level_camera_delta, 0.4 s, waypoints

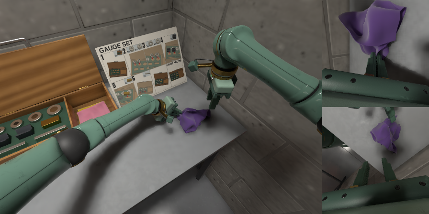R 176 398 359, 0 100 -1, 3 1 100, 32. L 84 576 449, 70 64 31, -59 77 -26, 2. Base. Head 0 50. Camera 602, 0 77 64, 100 0 0

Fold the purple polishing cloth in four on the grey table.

R500500500 L495490496500500500498 B500500500
